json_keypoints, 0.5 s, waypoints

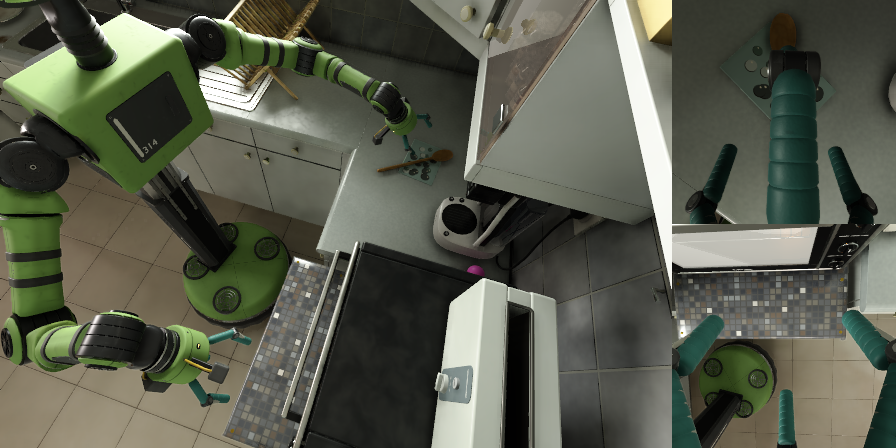R 516 -300 1109, 44 16 -88, 66 -73 20, 102. L 562 535 1016, 41 44 -80, 91 -26 33, 102. Camera 687 -237 1767, -21 42 -88, 86 52 4
{"right": {"points": [462.7, -319.6, 1214.9, 475.5, -256.2, 1096.9, 555.9, -344.8, 1121.0]}, "left": {"points": [512.8, 481.4, 1111.3, 617.8, 518.9, 1035.9, 507.0, 550.4, 995.8]}}

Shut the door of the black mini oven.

{"done": true}
